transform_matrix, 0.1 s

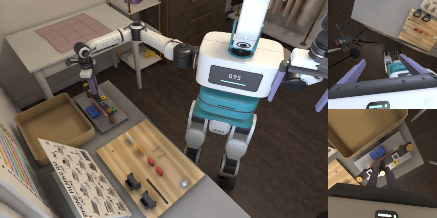R 160 -702 178, 0 0 -100, -96 -29 0, 25. L 324 183 536, 0 0 -100, 0 -100 0, 128. Base. Camera 915 -39 1052, -63 -22 -75, -32 95 -1
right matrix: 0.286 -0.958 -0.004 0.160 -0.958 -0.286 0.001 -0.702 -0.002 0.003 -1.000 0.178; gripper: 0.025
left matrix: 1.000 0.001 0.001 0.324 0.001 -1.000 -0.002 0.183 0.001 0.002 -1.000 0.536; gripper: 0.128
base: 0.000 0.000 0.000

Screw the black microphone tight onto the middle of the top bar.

right matrix: -0.146 -0.989 -0.003 0.161 -0.989 0.146 0.002 -0.702 -0.002 0.003 -1.000 0.178; gripper: 0.019
left matrix: 1.000 0.001 0.000 0.325 0.001 -1.000 -0.002 0.183 0.000 0.002 -1.000 0.536
